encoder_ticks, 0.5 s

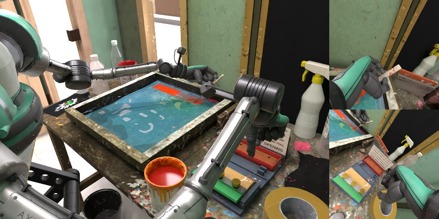R joints 59 38 -38 91 62 -75 -6, 599 -164 196, -1 1 -100, 78 62 0, 18, tips 15 23 124, 15 70 126, 6 43 74, -10 40 66, -22 39 59. L joints 43 39 -29 72 51 -25 59, 724 281 140, 50 -65 -56, -83 -56 -9, 5, tips 18 -32 107, 18 -59 108, 7 -45 63, -10 -43 56, -22 -41 51. Torso joints 223. Base. Camera 277 -567 597, 22 83 -51, 95 -30 -7
2715,2483,1618,3088,2753,1193,1985,18,15,23,124,15,70,126,6,43,74,-10,40,66,-22,39,59,2539,2487,1715,2864,2629,1760,2714,5,18,-32,107,18,-59,108,7,-45,63,-10,-43,56,-22,-41,51,223,0,0,2048

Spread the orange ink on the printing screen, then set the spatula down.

2715,2483,1617,3088,2752,1193,1985,18,15,23,124,15,70,126,6,43,74,-10,40,66,-21,39,59,2489,2586,1722,2890,2836,1804,2584,0,19,-44,101,21,-48,102,7,-45,62,-10,-43,56,-21,-41,51,223,0,0,2048
